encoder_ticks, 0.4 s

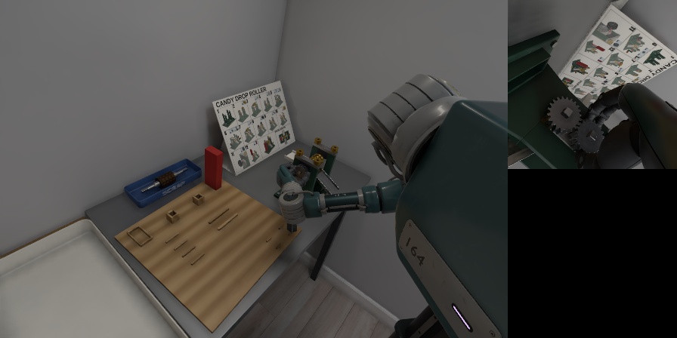R joints -47 17 23 108 -55 -84 12, 27 -566 138, -77 -64 -1, 63 -75 -20, 36, tips 15 19 124, 24 70 125, 6 71 125, -10 43 56, -22 42 51. Torso joints 846. Base. Camera 351 146 703, -18 -78 -60, -98 14 11
1514,2238,2307,3274,1428,1087,2186,36,15,19,124,24,70,125,6,71,125,-10,43,56,-22,42,51,846,0,0,2048

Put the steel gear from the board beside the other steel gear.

1514,2238,2308,3272,1428,1088,2187,41,15,16,124,24,73,125,6,73,125,-10,43,56,-21,42,51,846,0,0,2048
